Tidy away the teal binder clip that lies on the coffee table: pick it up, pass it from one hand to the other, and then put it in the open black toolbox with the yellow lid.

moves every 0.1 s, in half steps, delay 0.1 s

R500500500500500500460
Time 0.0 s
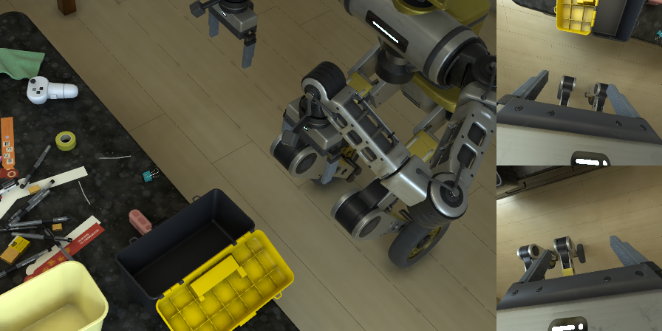C552 R515787557500600500437500578110e503763621 L553783477500600500438500578110e607758440

R490510492500502500460e500496498
R476526479500504500460e498492496
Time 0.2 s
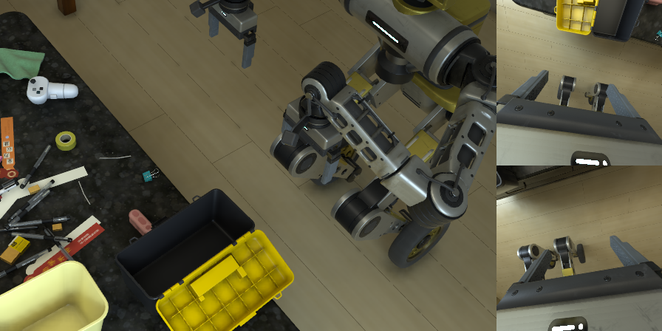C552 R514787557500600500437500578096e503763621 L553783477500600500438500578110e607758440

R459542463500508500463e494488490
R449552453500510500500e490488480
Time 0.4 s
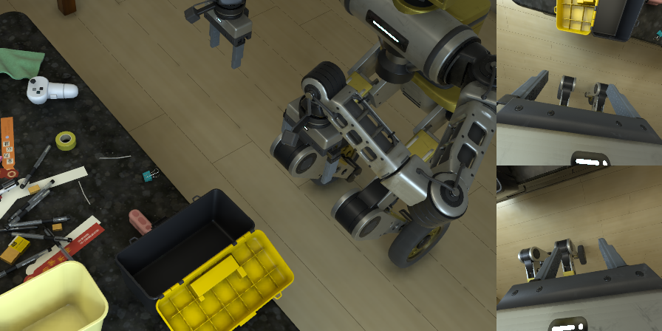C552 R511791554500600500439500579069e503762621 L553783477500600500438500578110e607758440

R441558449500512500500
R437560445498512502500
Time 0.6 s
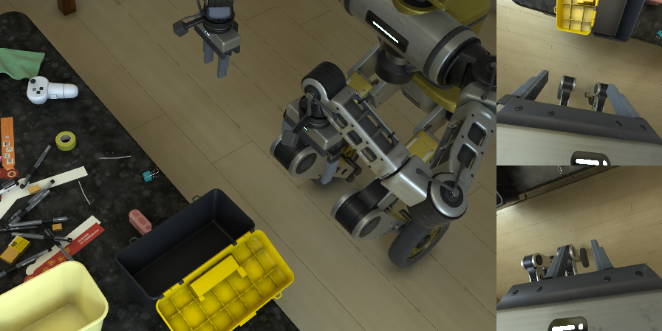C552 R505796549500600501442500582044e502761618 L553783477500600500438500578110e607758440

R437564443498512502500
R439564443500514500500
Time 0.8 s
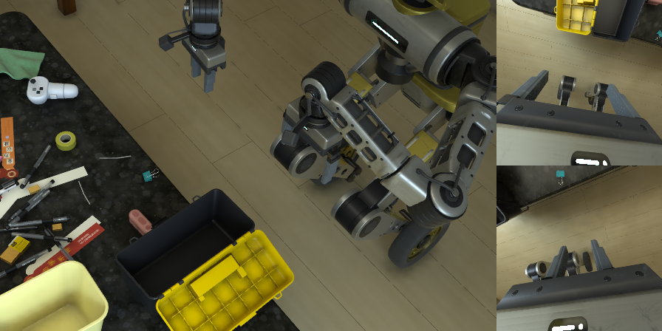C552 R498803543500600500446500584044e501763614 L553783477500600500438500578110e607758440

R439564443500514500500
R437564443498512502500
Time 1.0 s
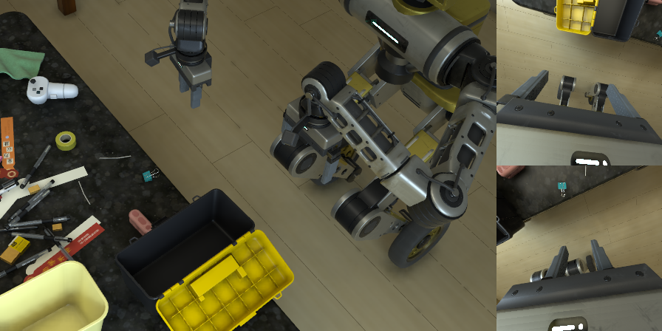C552 R492810537501600501451500587044e500766609 L553783477500600500438500578110e607758440

R437566445498512502500
R439568445500512502500
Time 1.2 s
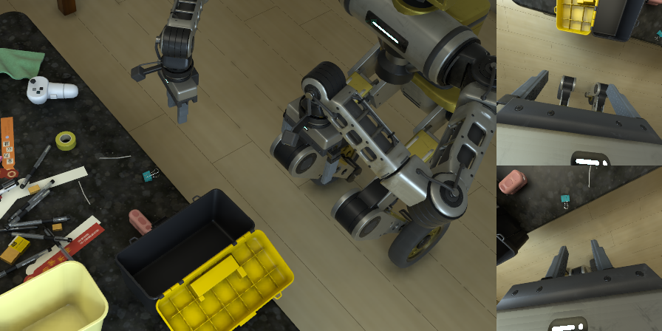C552 R485817531500600500454500589044e499769602 L553783477500600500438500578110e607758440

R443574447500512500500
R447578451498512500500
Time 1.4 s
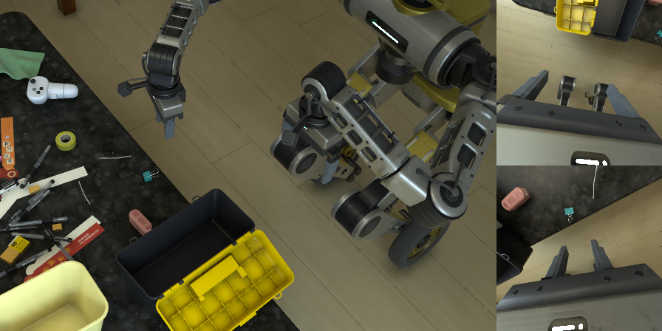C552 R480822527500600501458500591044e499772596 L553783477500600500438500578110e607758440

R457580461498510502500
R469578471498508502500
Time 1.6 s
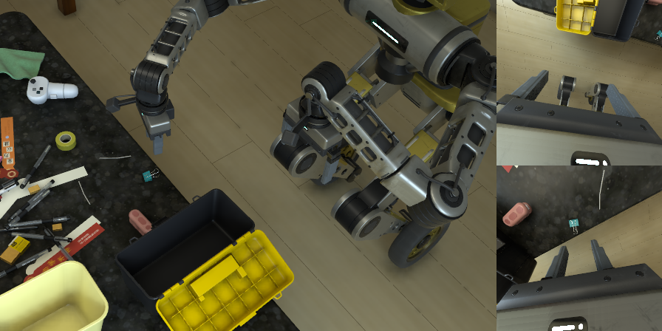C552 R473833520501600500463500593044e500775588 L553783477500600500438500578110e607758440

R482570482500506502500
R492558492
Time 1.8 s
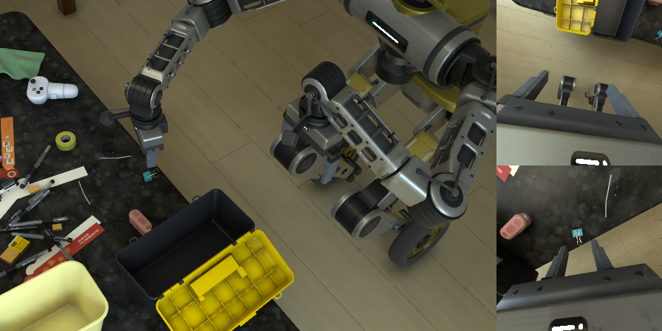C552 R470841518501600500465500594044e502778583 L553783477500600500438500578110e607758440

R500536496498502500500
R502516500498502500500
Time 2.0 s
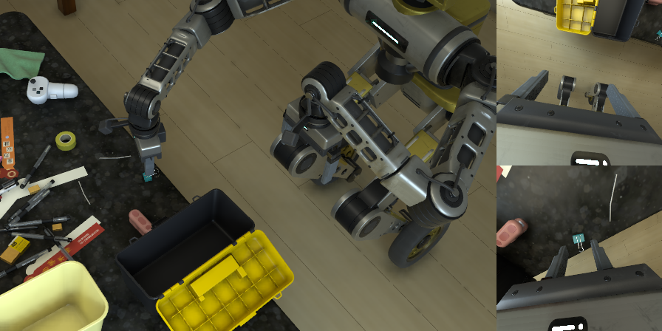C552 R470845517500600501466499594044e503780580 L553783477500600500438500578110e607758440

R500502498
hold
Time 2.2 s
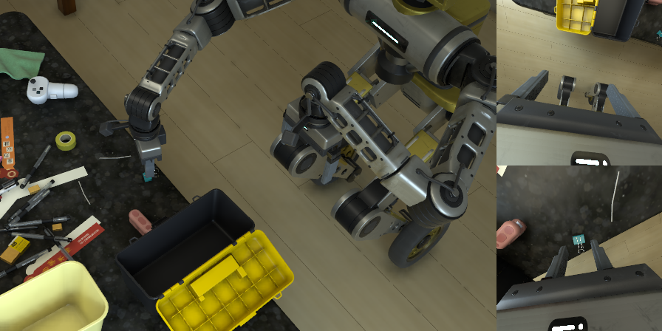C552 R470847517500600500466500594044e504781580 L553783477500600500438500578110e607758440

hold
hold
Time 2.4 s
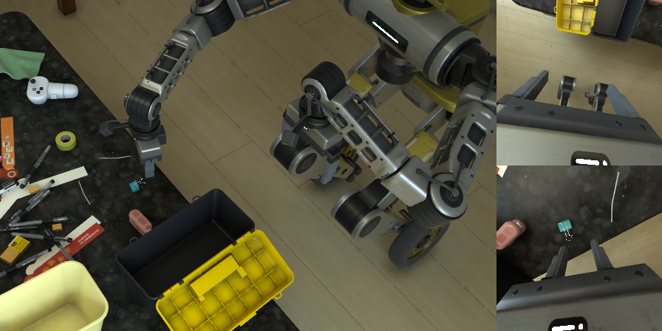C552 R470847517500600500466500594044e504781580 L553783477500600500438500578110e607758440

hold
R490508486500494500500
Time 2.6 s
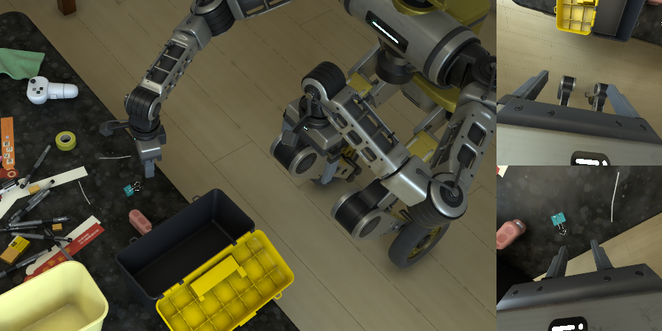C552 R470847517500600500466500594044e504781580 L553783477500600500438500578110e607758440

R479518474500490500500
R481530476500490500500
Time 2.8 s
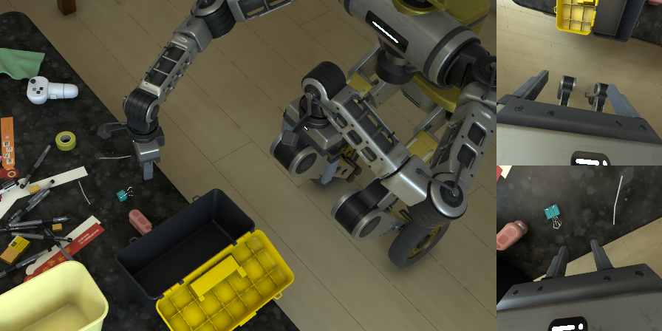C552 R468848515500600500464500593044e504781578 L553783477500600500438500578110e607758439

R488540488
R494540496
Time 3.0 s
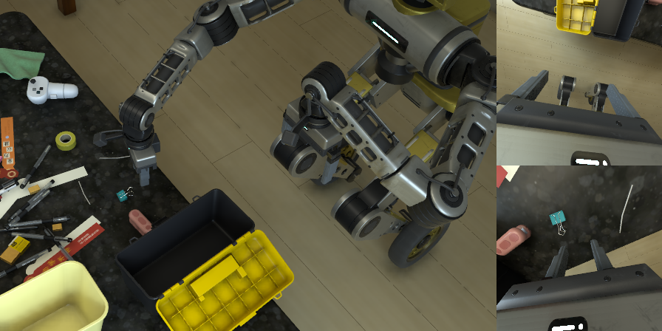C552 R466852513500600500461500592044e506781572 L553783477500600500438500578110e607758440

R498530498
hold
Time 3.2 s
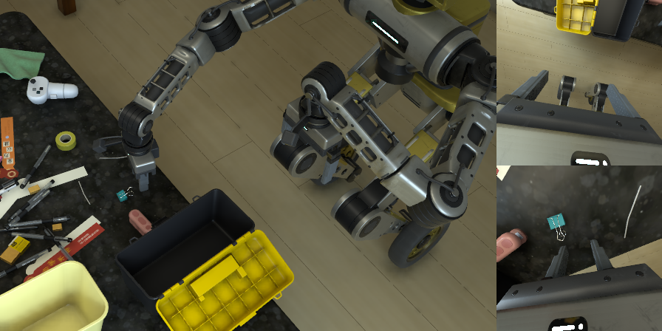C552 R466856513500600500461500592044e508782569 L553783477500600500438500578110e607758440

R500504500
hold
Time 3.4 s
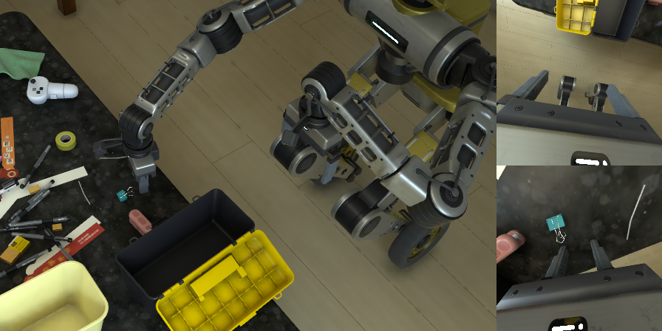C552 R466857513500600500461500592044e508783568 L553783477500600500438500578110e607758440

hold
hold
R496482484496496506500
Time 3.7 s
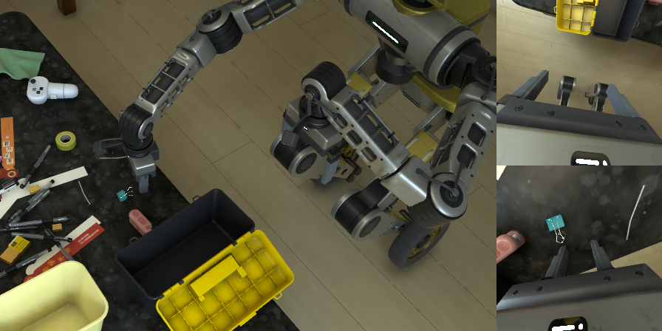C552 R466857513500600500461500592044e508783568 L553783477500600500438500578110e607758440

R487468468492494514500
R477472460488492522500
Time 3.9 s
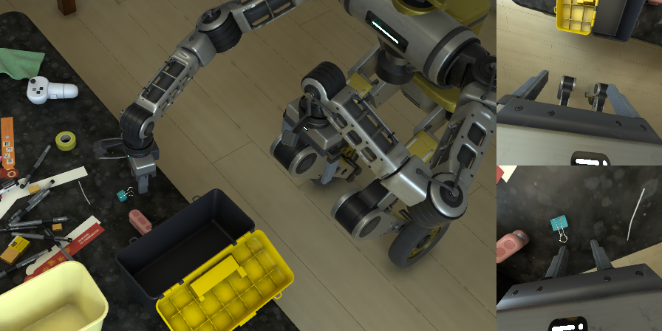C552 R466856512498600499460500592044e508782568 L553783477500600500438500578110e607758440

R471490463489492524500
R469508471489492524500
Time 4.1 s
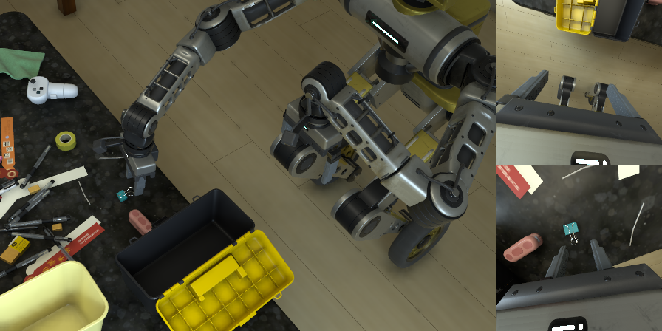C552 R462852507488599493456501590044e507782569 L553783477500600500438500578110e607758440

R469518477490494522500
R476520485492494518500
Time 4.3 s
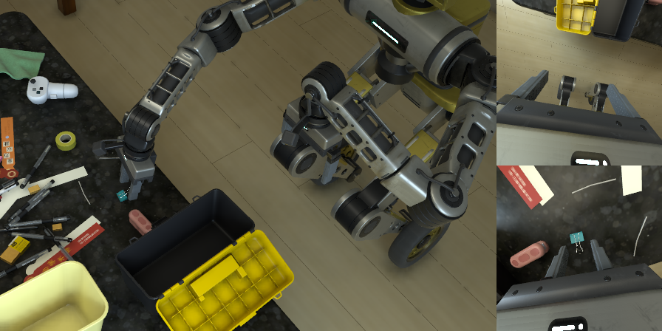C552 R459854504480597489454500589044e508782568 L553783477500600500438500578110e607758440

R484516488494496512500
R490510496496498506500
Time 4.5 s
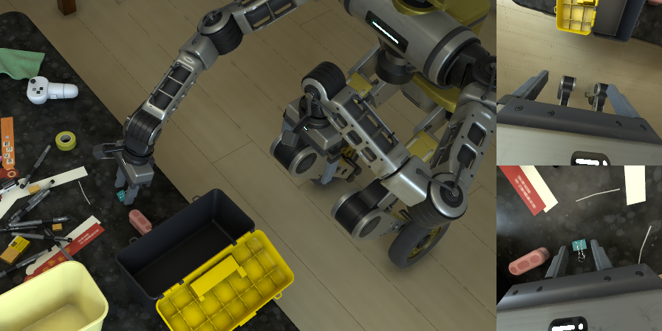C552 R457855502475596486452500588044e509783568 L553783477500600500438500578110e607758440

hold
hold
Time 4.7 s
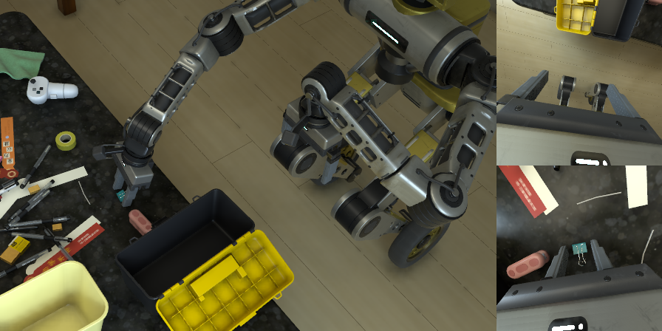C552 R456856502473595485452500588044e509784567 L553783477500600500438500578110e607758440

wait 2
R500500500500500500460
R500500500500500500460
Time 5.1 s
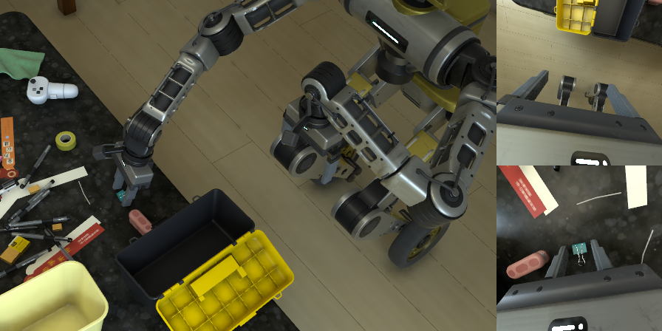C552 R456856502473595485452500588044e509784567 L553783477500600500438500578110e607758440

R500500500500500500468
hold
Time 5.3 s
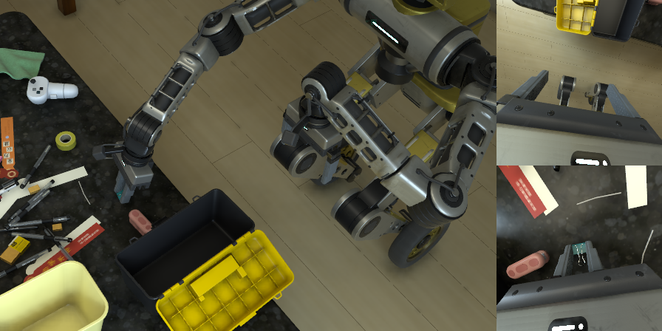C552 R456856502473595485452500588024e509784567 L553783477500600500438500578110e607758440

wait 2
R500472500 L500500500500500500460
R500442500e479474524 L498500500500502500460
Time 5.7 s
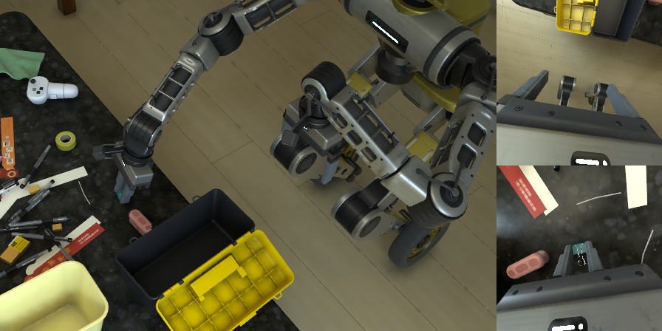C552 R456856502473595485452500588024e509784567 L553783477500600500438500578110e607758440

R504414500498504496500e473462531 L486504504502510504460e502492498
R512404498496510490500 L470510507506522510464e502486498
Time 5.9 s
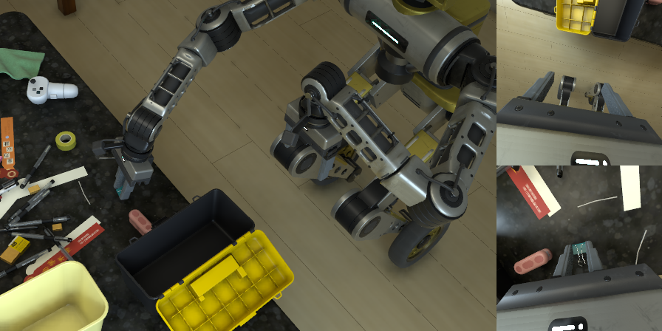C552 R456850502473595485452500588024e507781570 L553783477500600500438500579074e607758440

R528404495490522478500 L458514509508532516500e506484496
R546416491485532466500 L448518511510538520500e506480496
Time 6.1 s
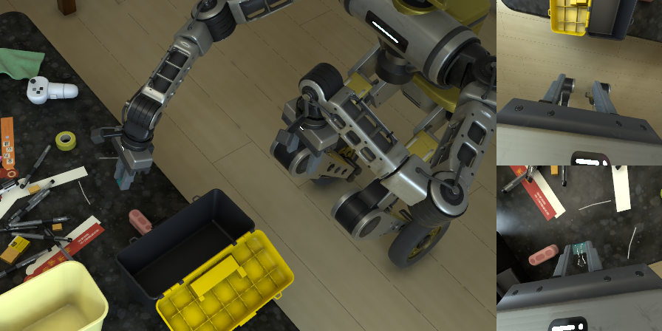C552 R457843502474595485454502589024e504777573 L551783478498600501442498581051e607757439

R556438489485538458500 L444518513508540522500e502484498
R558458489485542454500 L442518513508542522500e496504502
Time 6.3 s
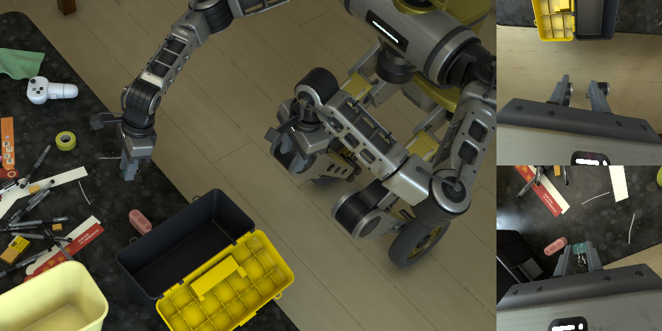C552 R462831501484597481466512593024e502774575 L545786479491599507457490590038e607755439

R560470489489544452500 L440520513507542524500e490518506
R560474489491542452500 L440520513505542526500e492526506
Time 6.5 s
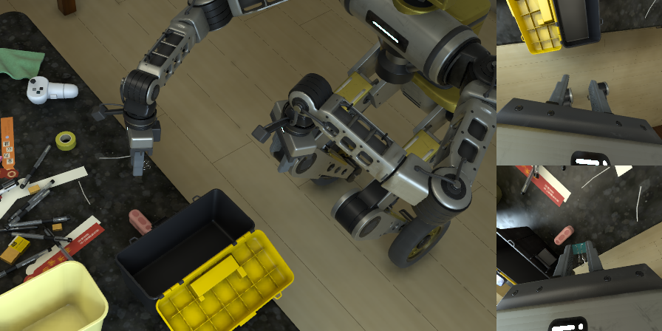C552 R468826500497597477484522596024e502774576 L539788481485598512472484595038e607755439

R560474489495540452500 L442518513503540528500e488536510
R558474491497540450500 L442518515503540528500
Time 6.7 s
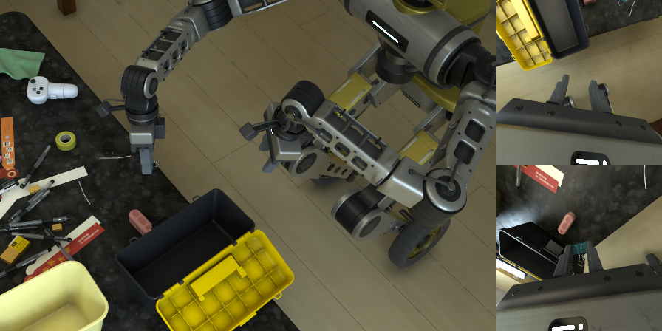C552 R474823498510596473503526596024e502775577 L532790482478596517489481597038e606757440

R560474489501540448500 L442520513501540528500
R558476489503540450500 L440520513499540530500
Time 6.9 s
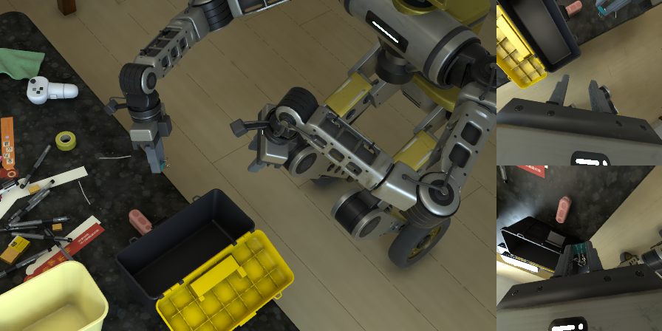C552 R480820497523592470523525594024e503776577 L526792484471593522505479598038e604761441

R554476491505534454500 L440520513497538530500
R548478493507530458500 L442520515497536532500
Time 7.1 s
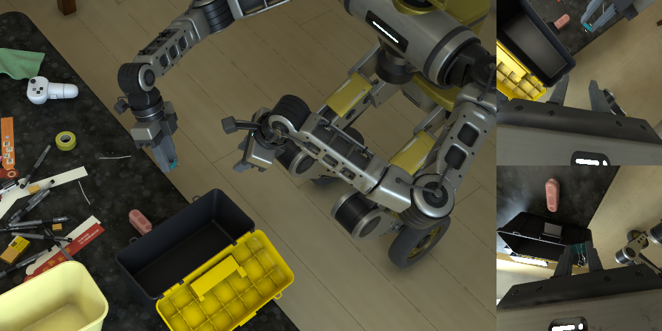C552 R487817496535587466541518590024e503778577 L520794485465590526522481596038e603764443

R538484493507522464500 L440524515495536532500
R528488493505516474500 L436530517495534532500
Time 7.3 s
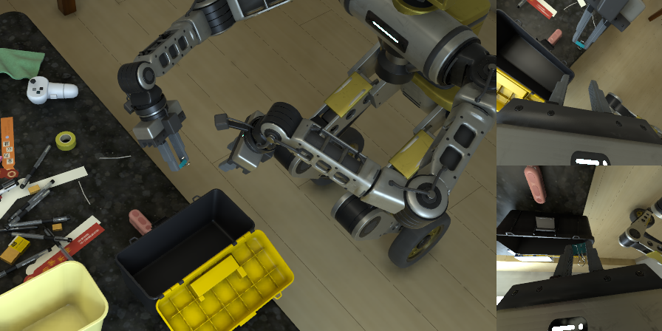C552 R492815495545582464553509585024e504779577 L513796487459586530537485592038e601767444

L436538521495530528500
R504498500500502496500 L443544523495522524500
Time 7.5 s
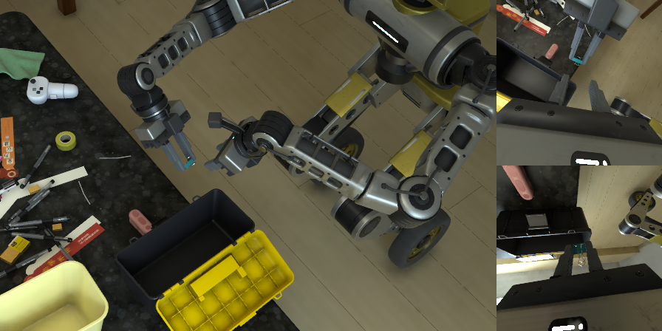C552 R495814495551577462558501581024e504780576 L507799489453581535550492586038e599770447

L456542523496512514500
L472534519
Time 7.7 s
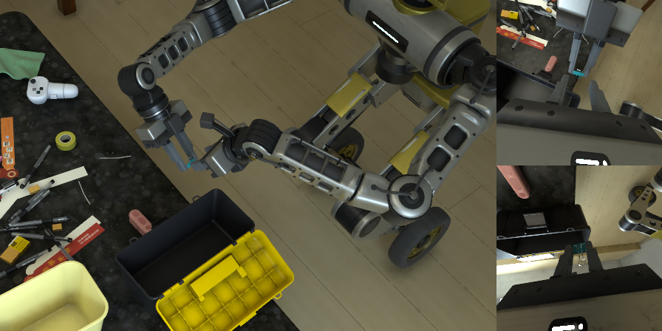C552 R496813494552577462559500581024e505780576 L500804491449578537558499581038e596774450

R500500500 L486518510
hold
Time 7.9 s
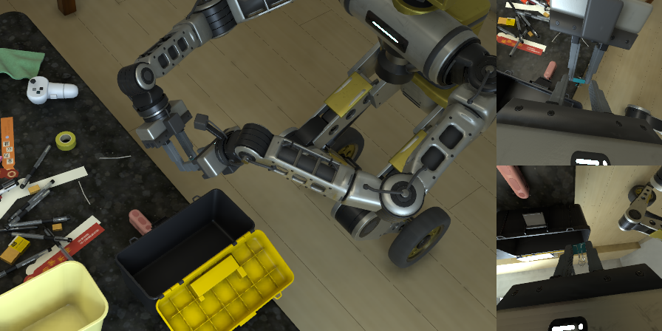C552 R496813495552576462559500581024e505781576 L497808493448577538560500580038e594776453

L500500500
hold
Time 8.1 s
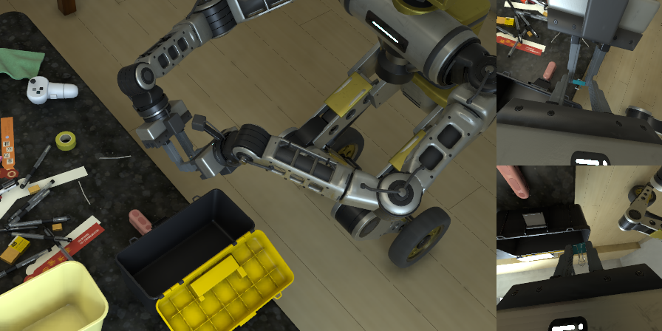C552 R496813495552576462559500581024e505781576 L496808494448577538559500580038e594776453

hold
L500500500500500500462
hold
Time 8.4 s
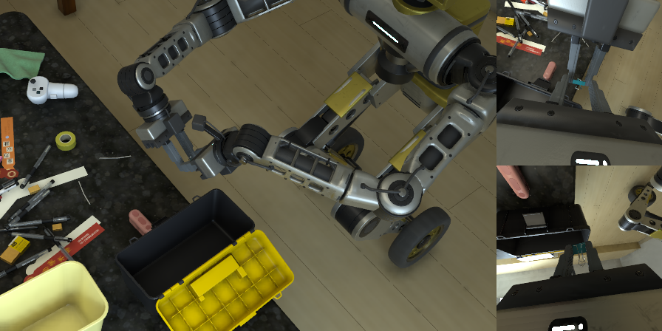C552 R496813495552576462559500581024e505781576 L496808494448577538559500581038e594776453

hold
hold
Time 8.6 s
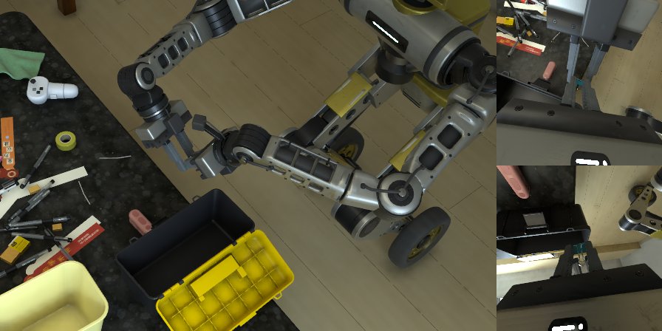C552 R495813494552576462559500581024e505781576 L497808494448577538559500580012e594776453

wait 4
R502500500500500500531
hold
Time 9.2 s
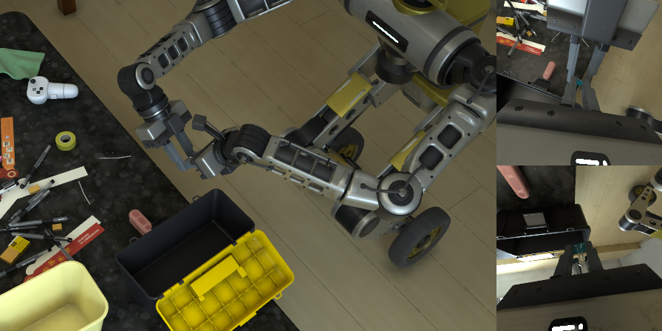C552 R496813494552576462559500581024e505781576 L497808494448577538559500580012e594776453

hold
hold
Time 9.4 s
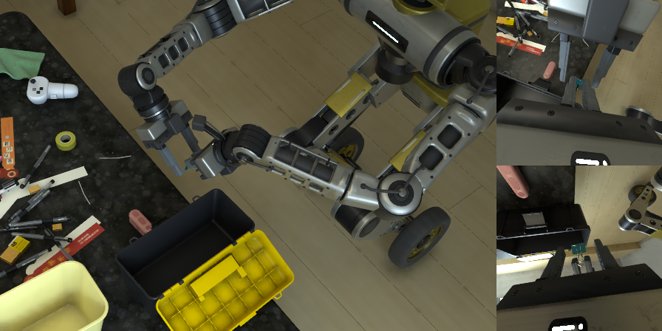C552 R496813494552576462559500581055e505781576 L496808494448577538559500581012e594776453

R488496508 L504500488494500496500
R468490523502500502500 L507500464480502486500
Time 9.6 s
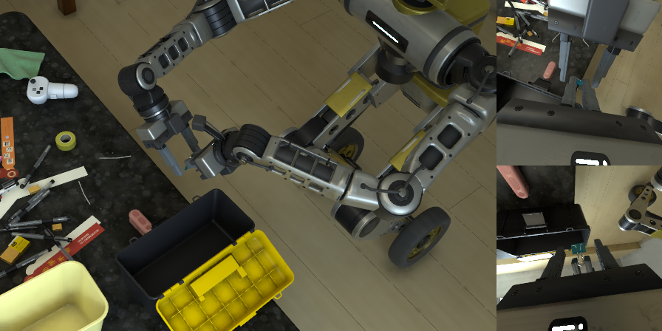C552 R496813495552576462559500581055e505781577 L497809494448577538559500581012e594776453

R447478537508500510500 L513500438465504477500
R433466547516500522500 L516500420453506471500
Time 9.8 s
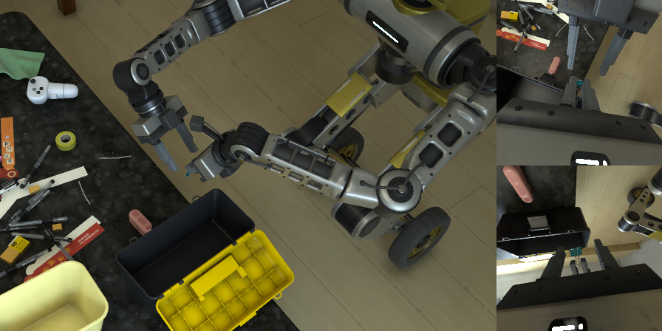C552 R491812498551578463559500581055e504780577 L497808489454583531560504580012e593773453

R433460549523500532500 L520502408447506467500
R439462545525500535500 L520506404445506463500e461440525
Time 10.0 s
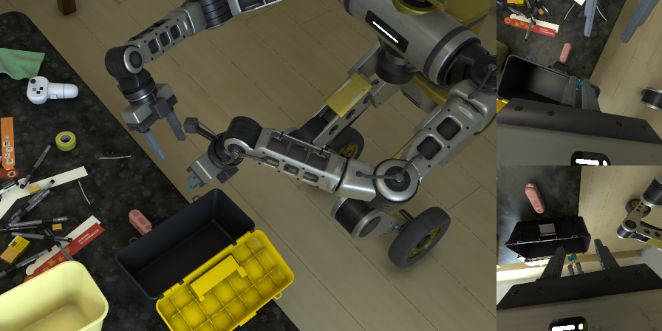C552 R484808503543584468559500581055e502775578 L499809479464592516563512577012e590768453

R449468537523500532500 L520522408449506465500e465456529
R461474529519500526500 L518544416457506469500
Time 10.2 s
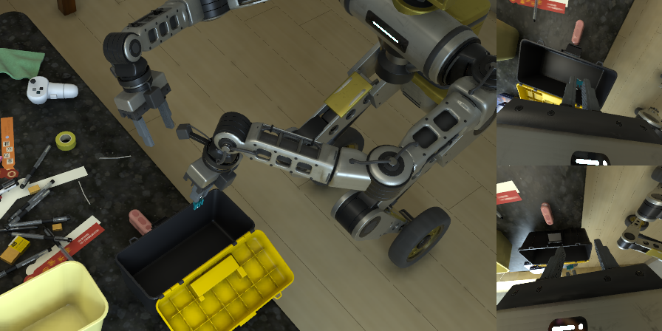C552 R478804507532592476559500581055e500770579 L501810469477597497567518572012e586761456

R476482519512500518500 L513562438471504477500
R490492508506500508500 L505564468486502488500
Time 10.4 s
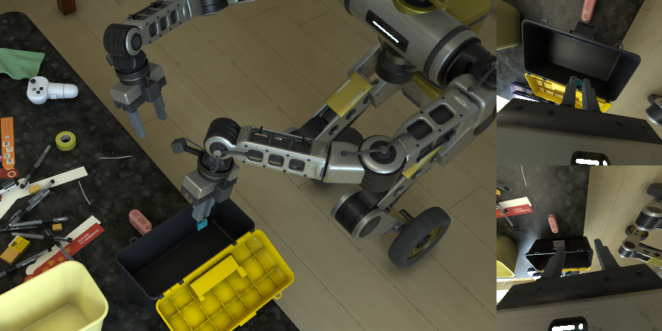C552 R474801510524595482559500580055e499767579 L503815461487598484570520568012e583759459

L502550490
L502524498
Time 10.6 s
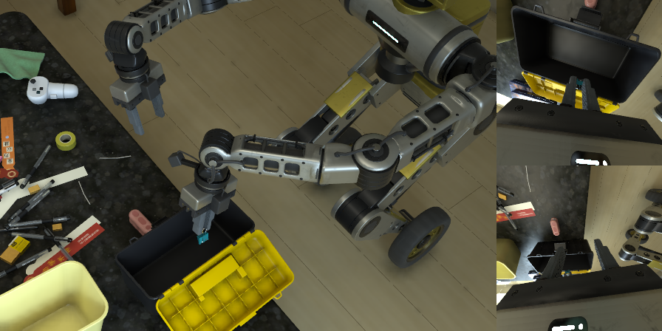C552 R473801511522596484560500580055e499765579 L504822458490598481571520567012e581761462

hold
L500500500
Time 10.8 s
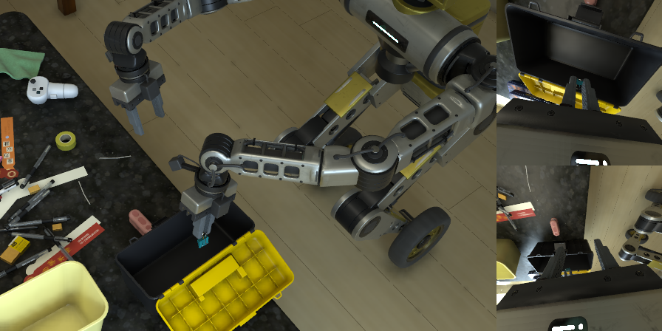C552 R473801511522596484559500580055e499765579 L504823458490598480571521567012e581763462

hold
L500514502
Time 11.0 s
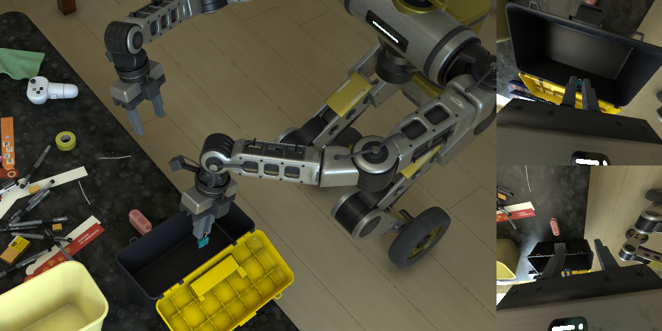C552 R473801511522596483559500580055e499765579 L504823458490598481571521567012e581763462

L500536502
L500560500
